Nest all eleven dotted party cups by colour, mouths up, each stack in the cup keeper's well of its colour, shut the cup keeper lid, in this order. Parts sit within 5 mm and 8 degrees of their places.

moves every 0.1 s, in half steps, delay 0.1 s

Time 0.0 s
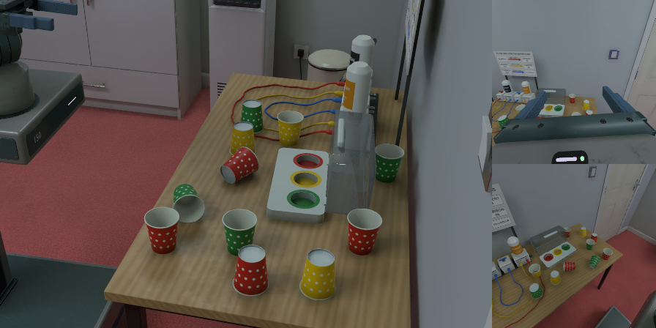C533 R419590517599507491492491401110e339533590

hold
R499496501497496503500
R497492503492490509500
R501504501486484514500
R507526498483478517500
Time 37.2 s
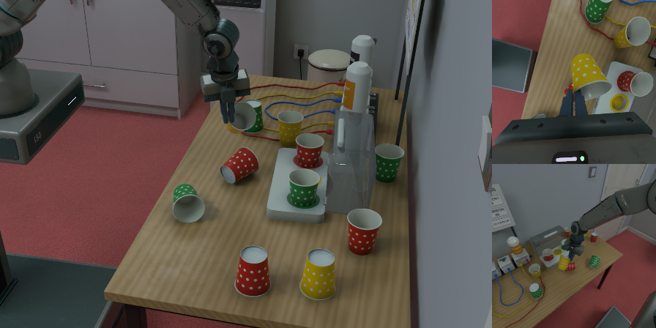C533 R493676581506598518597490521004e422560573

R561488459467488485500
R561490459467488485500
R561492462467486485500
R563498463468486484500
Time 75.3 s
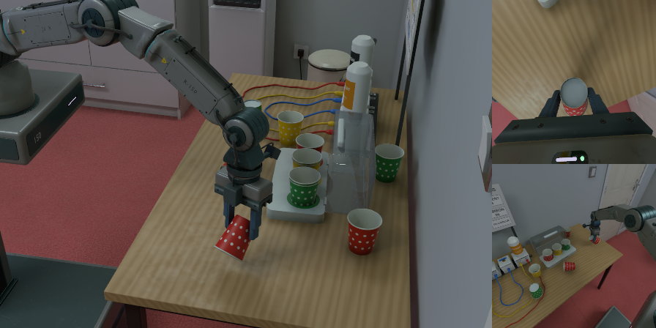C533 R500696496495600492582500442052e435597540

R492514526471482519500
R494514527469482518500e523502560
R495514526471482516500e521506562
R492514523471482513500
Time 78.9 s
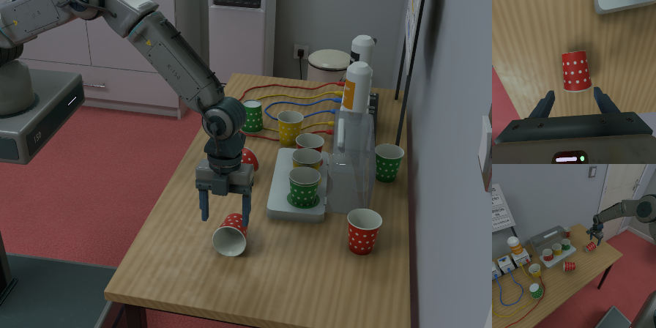C533 R492695502501600497597498477073e427584536

R485490483537504491500e453524425
R481492482537504491490e456532428
R480494481537502491500
R483498483537502491489
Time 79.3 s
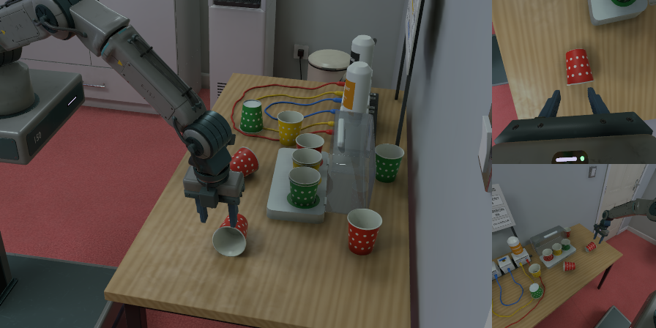C533 R489692498508597523597498474053e417588521

R483502483538504489500
R480504484536504488490
R480508486535504489500
R481510488535502489494
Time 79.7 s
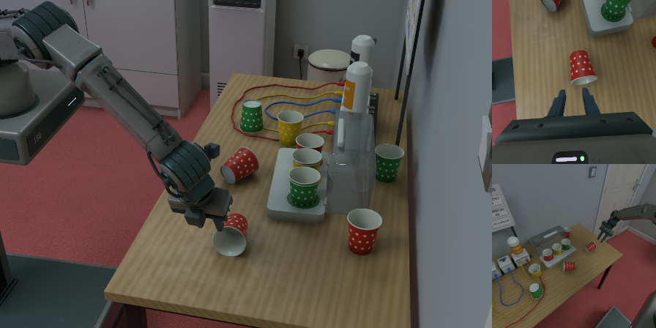C533 R484692494517585550596498471032e409601507

R486512489528502491500
R488510492521502492500
R494504497513502495500
hold
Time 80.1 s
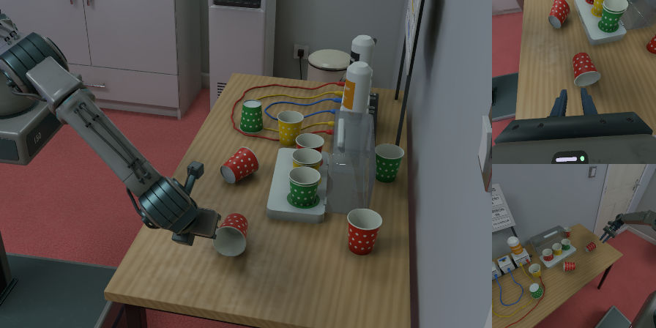C533 R482693492522573564595498470026e406610502

hold
hold
R506512511
R510524524
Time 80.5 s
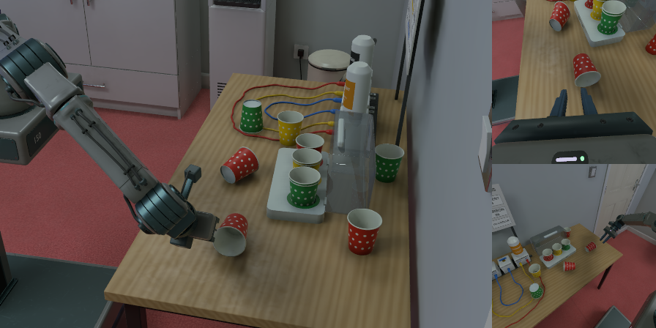C533 R481694492523572566595498469026e405611502

R514534532500502500500
R514536532
R514540532
R514540532
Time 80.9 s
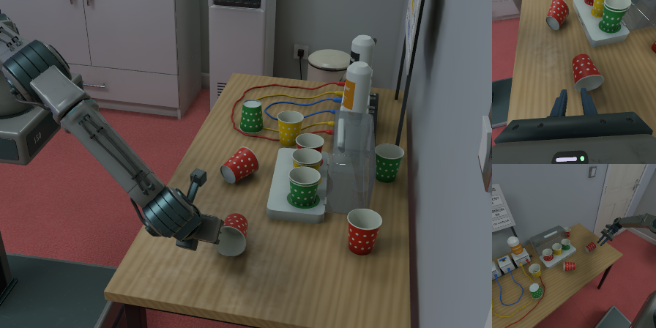C533 R484700498524572566595498468026e407612503

R509532525
R505520515
R503508508
hold
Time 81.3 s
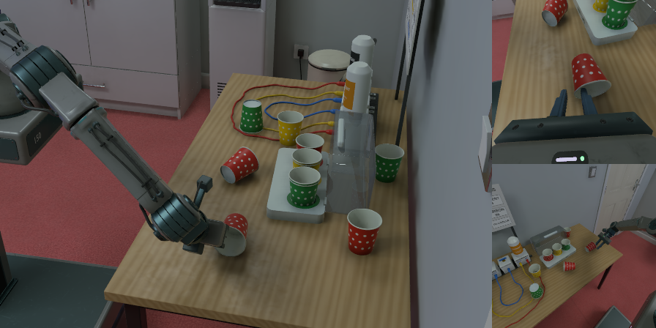C533 R486707503524572566595498468026e409615504

hold
R499500499500500500474
hold
R500500500
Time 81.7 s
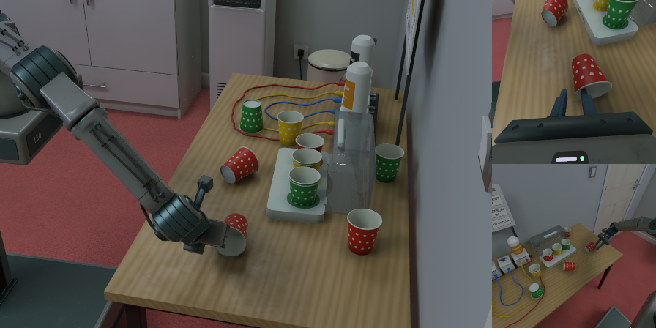C533 R486707504524572566595498468019e409615504

hold
hold
hold
R501470501496498502500
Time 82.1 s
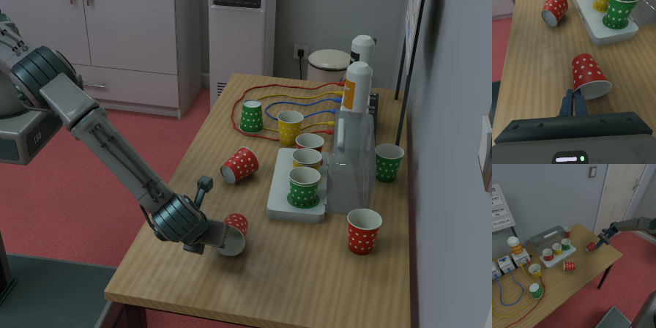C533 R486707503524572566595498468004e409615504

R502440504489494503500
R508422518479488505500
R515426534472484506500e515406542
R525432546468482505500
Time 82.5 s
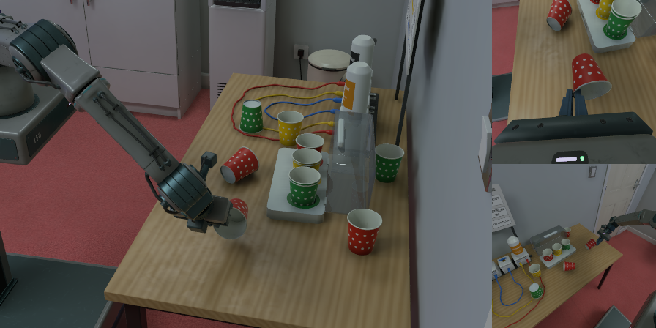C533 R487695506518579559597497474004e410604507

R531440554469482504500
R535448561468482502500
R540456566468482502500
R541460567467482499500
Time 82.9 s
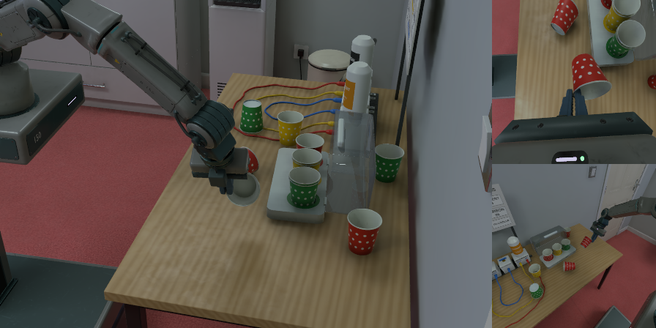C533 R494683518510591540599494488004e415586520

R543464568467482499500
R543466568469482498500
R544470570467482497500
R546472568467480494500
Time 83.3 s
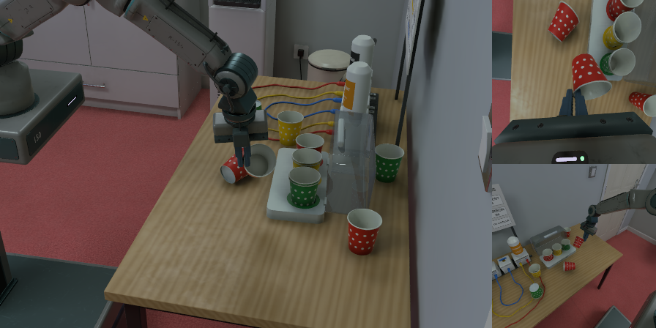C533 R504675534507598516600492505004e423574542

R544472570467480494500
R544474570470482494500
R546478571470482491500e517490575
R547480570470480491500
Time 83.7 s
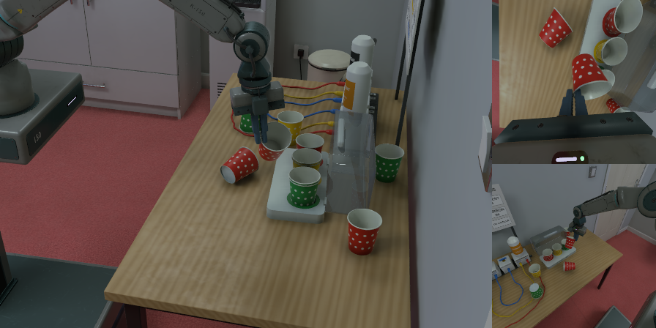C533 R512670547511599497598490519004e427571555

R546482571469480489500
R547484572470480488500
R547488572471480487500
R547494570471482487500
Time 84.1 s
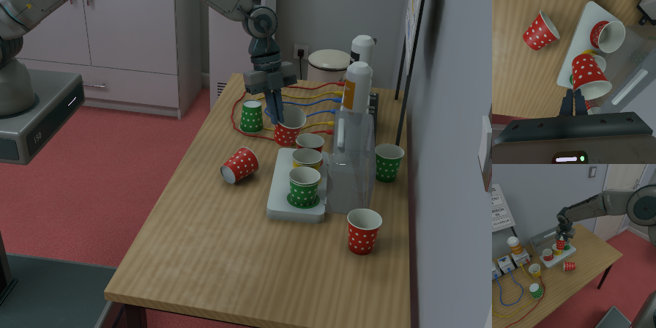C533 R522667562521595477592488536004e430570572

R550500570471482487500
R550510570473480485500
R547520564474480484500
R537526549478484485500
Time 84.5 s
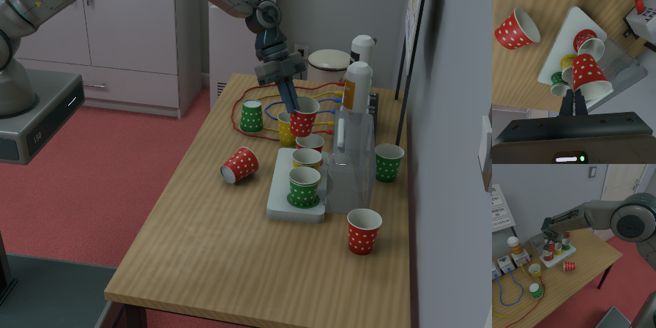C533 R533668579537585461584488553004e434576593

R525528532483488489500
R513518515491492495500
hold
hold
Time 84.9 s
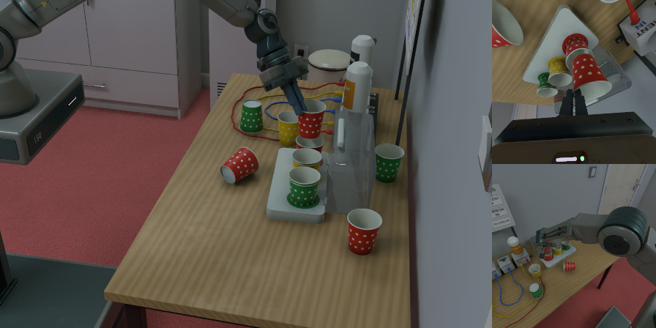C533 R537672583544579457580488559004e435580599

hold
R500518494
R500536489
R500550489
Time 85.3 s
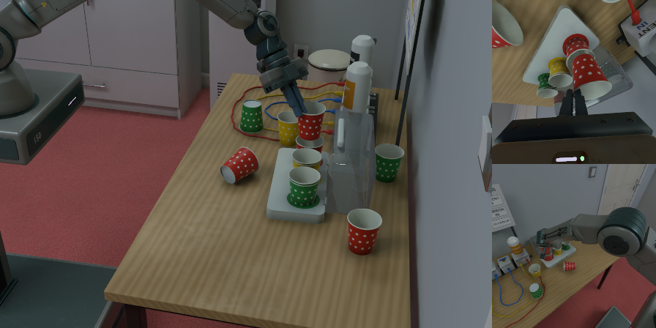C533 R536675582543580458580488559004e435581599

R500554494499500501500
R499558499e517536505
R501556499e516534504
R501544499e513528504
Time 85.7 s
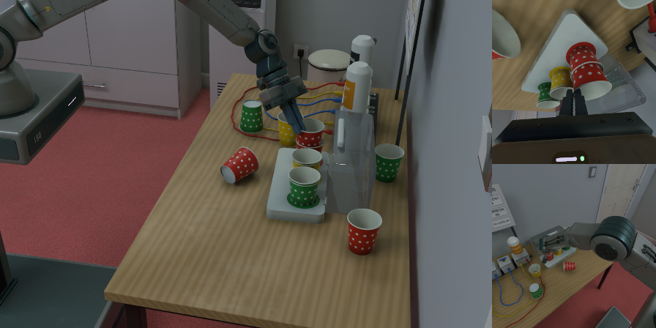C533 R536686581543579457580489559004e438588600

R500530500501500499512e507518504
R499514501e503508503
Re500502500
hold
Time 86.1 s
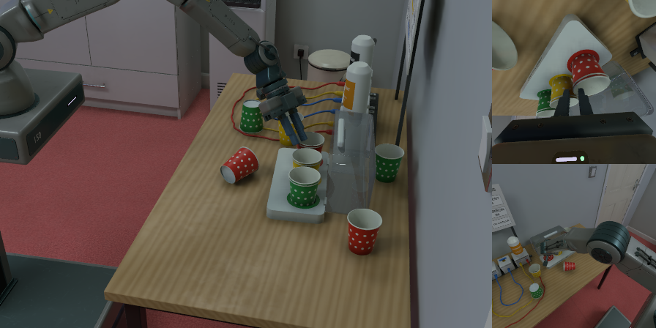C533 R536692581543579457580488559016e440592601

hold
hold
R496476502501496501500
R490456504504490504500
R489456506509482508500
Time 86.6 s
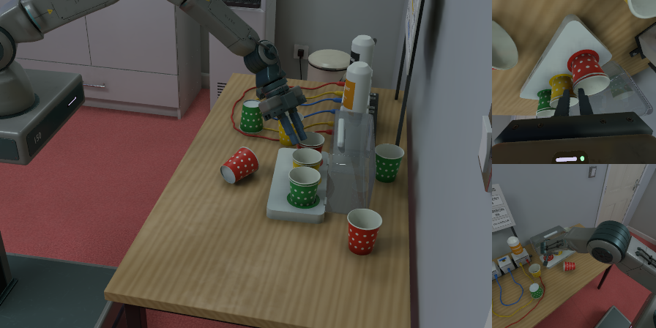C533 R536690581543580458579488560016e440590600

R490472510513474512503
R492482512513470515500
R489482512513468515500
R485484513512468517500
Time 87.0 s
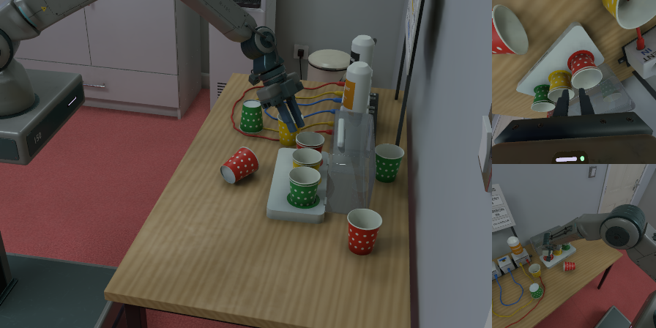C533 R534683583542586472569489572019e437581590

R483488512513468518500
R480494512512468520500
R479496510509468520503
R479500513509468520500
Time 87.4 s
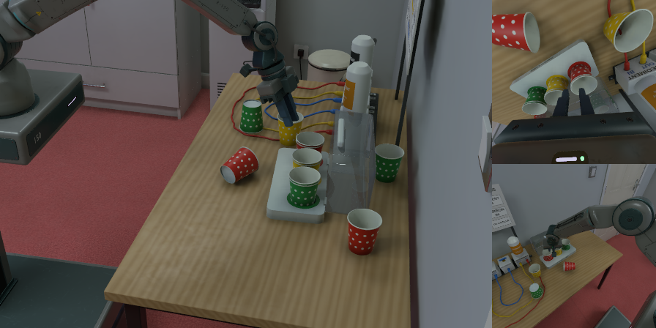C533 R530681586535593489552490585019e436579575

R479502513508468521500
R478506512505468521500
R478508512503468520500
R479508510502468521500
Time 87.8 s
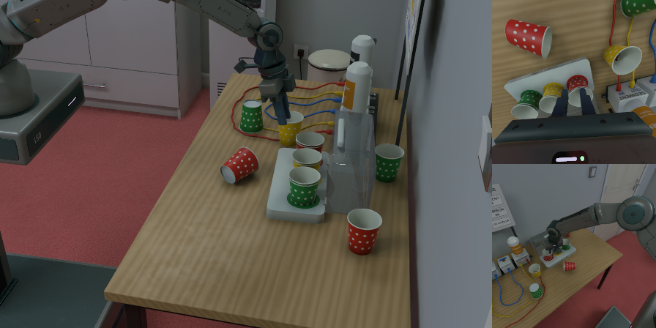C533 R526681589522598501531492595022e437582567

R480508509502470521504
R479510510501470523500
R479510510499468521500
R479510510498468523500
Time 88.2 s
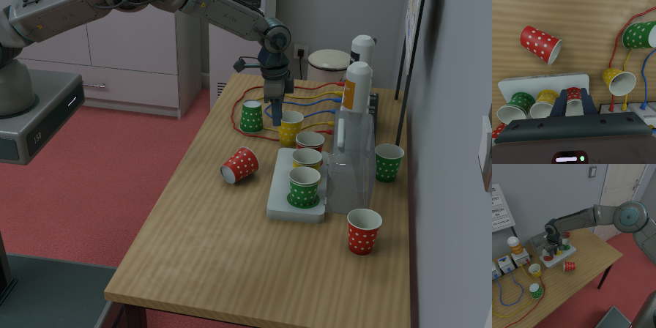C533 R520683591503600506507494600026e440590565

R479510508496470521500
R479510508495470520500
R479510508495468520500
R480510509492468520500
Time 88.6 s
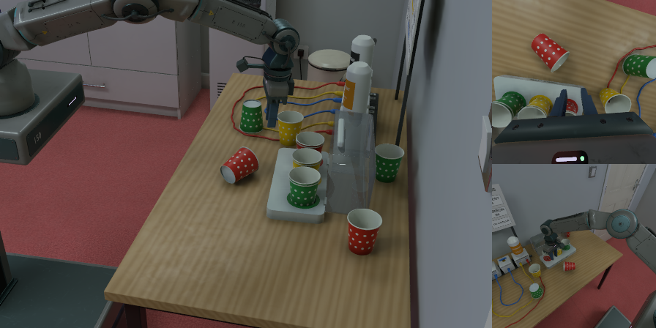C533 R516685593487599502484496599026e444597568

R480510509492468520500
R480512509489468520500
R480512506488468519500
R480510506488468519500
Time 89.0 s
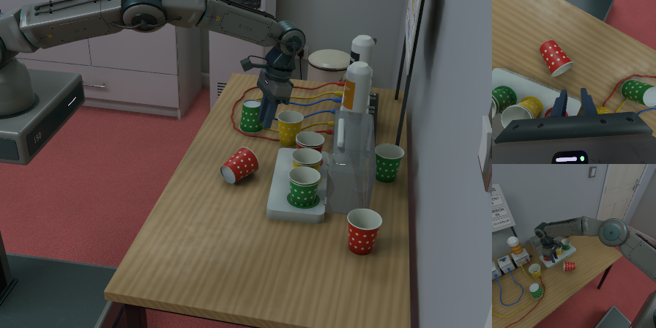C533 R512687594475597493464497593026e446603574

R480510506488470519500
R482510508486470517500
R482512508486468514500e505522530
R483510506485468513500
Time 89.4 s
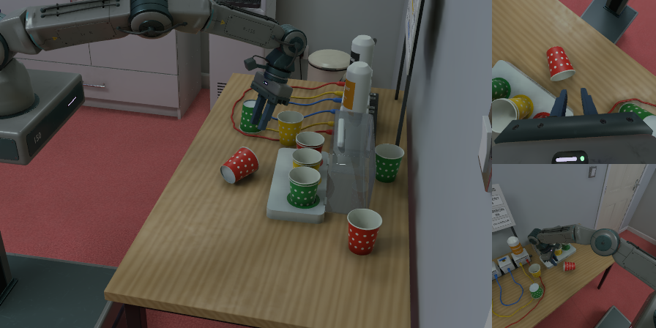C533 R508689596466591478444499583026e448609583

R482512505483468515500
R483512506483468515500
R485512505483468512500
R486510503486474509500
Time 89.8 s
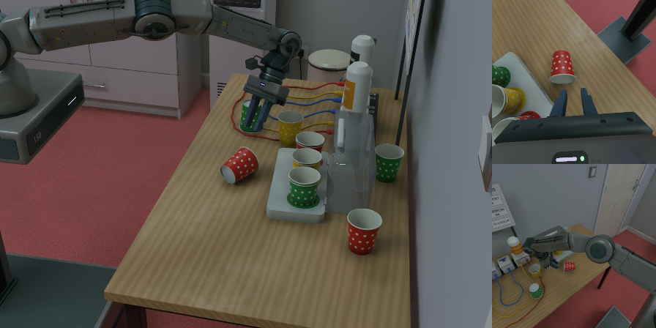C533 R504691597465584460426501567026e448612589

R489508503489480506500
R494504500493490504500
hold
R500500500500500500500
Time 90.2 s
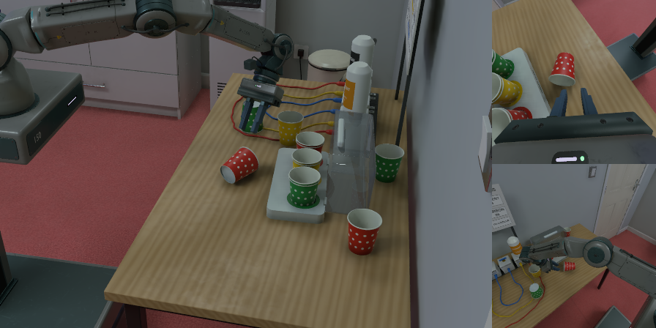C533 R502693598467579448417502555026e447612593

hold
hold
R493512490
R485526481
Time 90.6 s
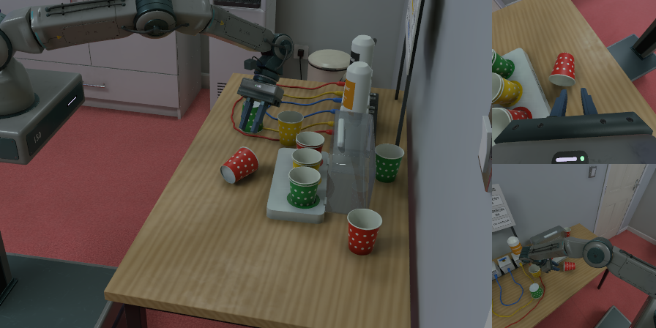C533 R502693598467579448416502555026e447613593

R481536474
R481540474
R482544472
R482544475
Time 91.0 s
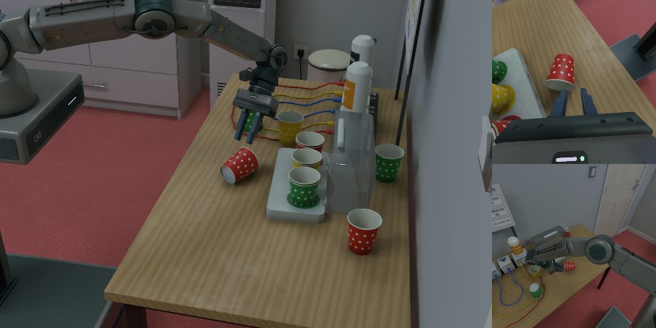C533 R499700593467579447417502555026e448612589

R487534479
R491522486
R497510494
R499504499
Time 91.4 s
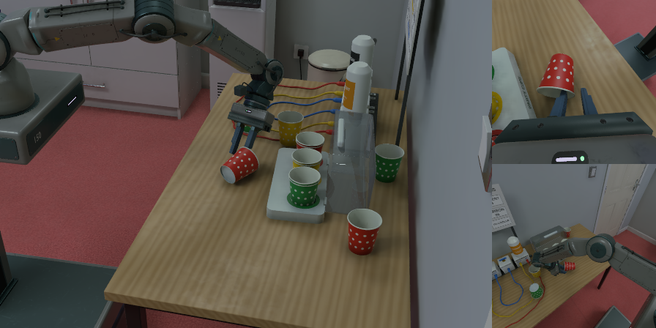C533 R496707588467579448417502555026e448613586

hold
R500500500500500500474
hold
hold
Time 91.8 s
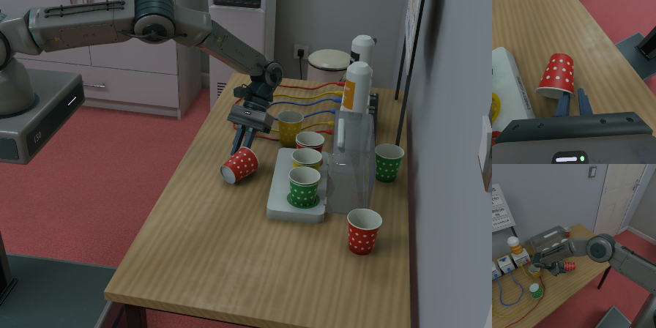C533 R496708588467579448417502555004e448613586

hold
hold
hold
R500474500504502496500
R503450503510504493500e489446473
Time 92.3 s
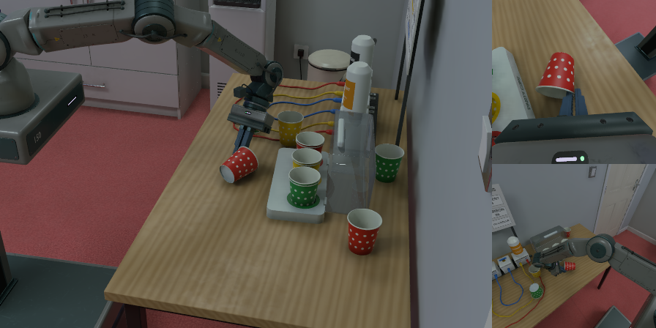C533 R496708588467579448417502555004e448613586

R509440505518506484500e486432456
R516448507524508478500
R523450508525510474500
R527450509525510474500
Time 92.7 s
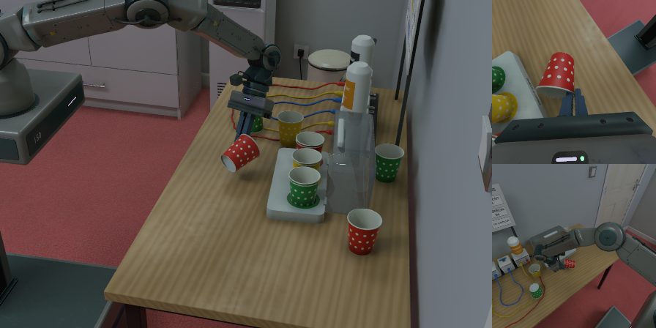C533 R498697589474587458419504559004e445600579

R531454508523510473500
R534456508523510473500
R536458506523510473500
R537458508522510471500
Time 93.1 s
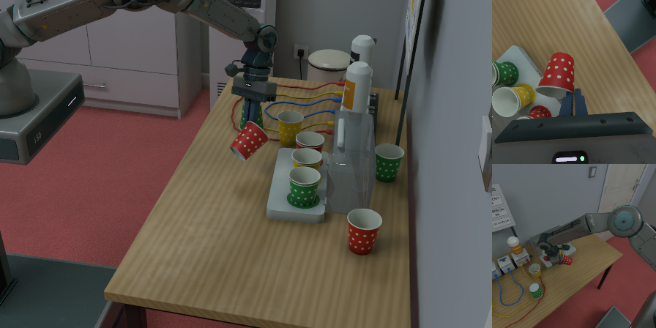C533 R504687591490597476425509566004e440588570

R538460509522510471500
R538460509520510470500
R540462508520512470500
R540464508520512470500
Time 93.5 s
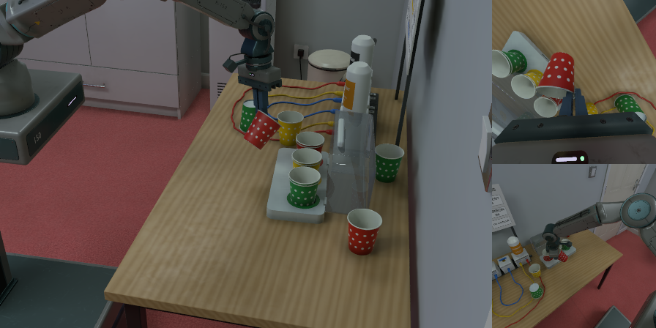C533 R513679593510599492433513573004e435580564

R543466507519512468500
R545466507518512467500
R545468505516512468500
R548472504516512468500e491488495
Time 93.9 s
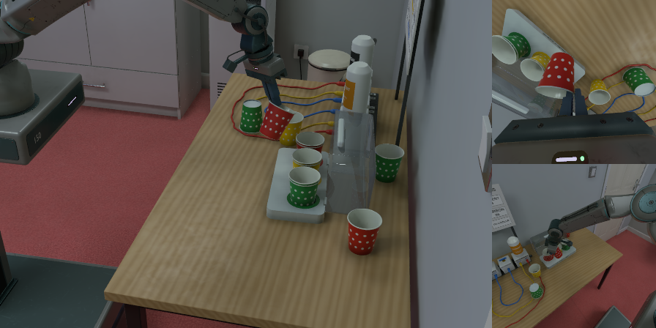C533 R522672595532595503444516581004e431574561

R548480504516512468500
R551486504516514468500
R550498503516514468500
R547512500513514469500
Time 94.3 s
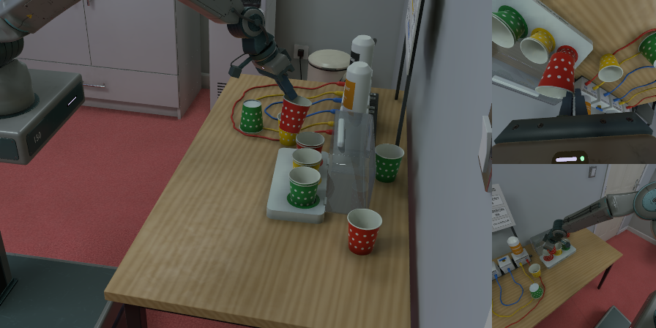C533 R533667595553584510456518588004e430572562

R535520498511512474500
R523516499508508480500
R511508497505504489500
R506500497501502496500
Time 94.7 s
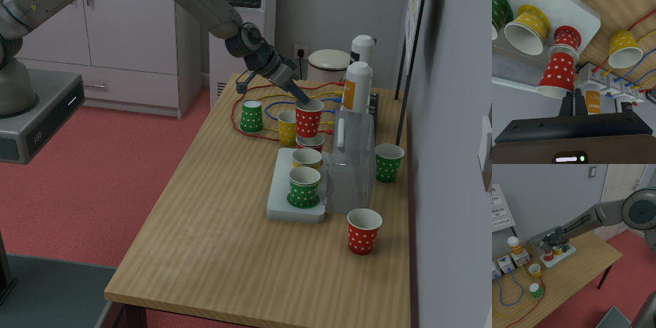C533 R540671595569571511467517593004e432572579

R501500496
hold
R499504501
R503518500
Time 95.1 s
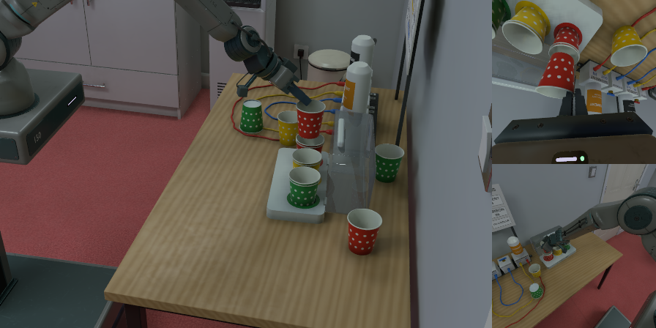C533 R541671595571570511469517593004e432572582

R506536500
R507550501
R504554501
R501556499
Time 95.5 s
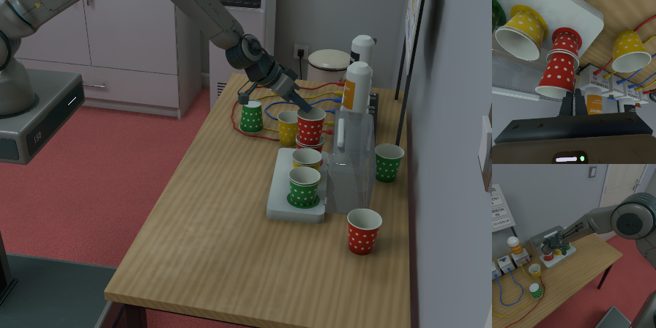C533 R542677595570570511468517593004e435576586

R500554500
R500542500
R500528500500500500512
R500514500
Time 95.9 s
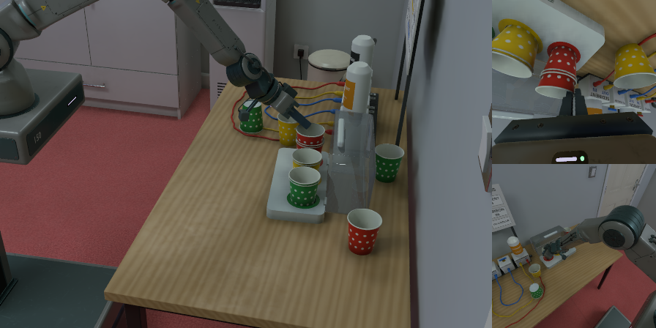C533 R542688595570570511469517593004e438584592

hold
Re499502510
hold
hold
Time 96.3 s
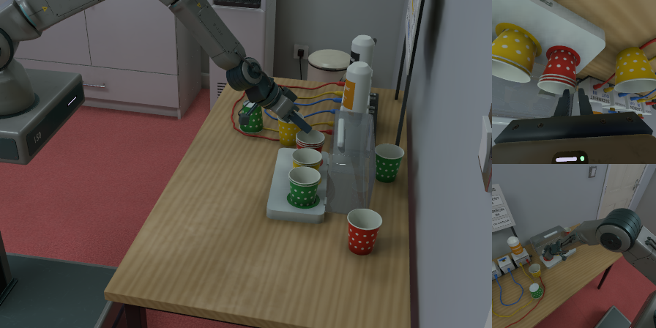C533 R542690595571570511468517593016e439585593

hold
R492472503501504501500
R483448506503508506503
R478438512507516513500
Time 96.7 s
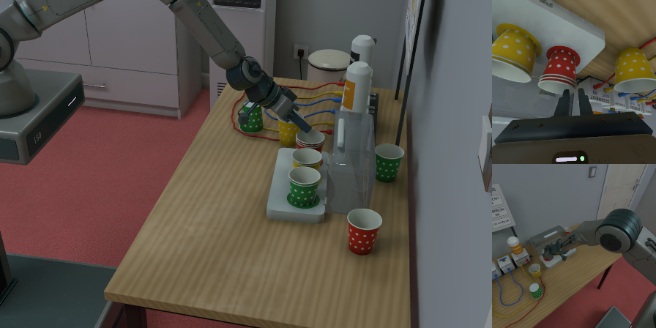C533 R542689595570570510469517594016e438584593

R475446515510524518505
R475460529512526520500
R471476542515526519503
R471494547517528519500
